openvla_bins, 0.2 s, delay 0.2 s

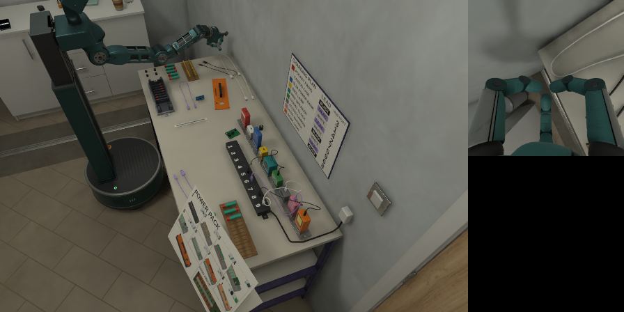R -98 -708 2181, 28 31 91, -58 81 -9, 15, tips 0 -16 137, 14 8 137, -14 8 136. Base. Camera 1298, 1 -64 -77

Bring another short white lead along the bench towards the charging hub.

128 133 133 128 128 128 27 128 128 128 128 128 128 128 128 128 128 128 128
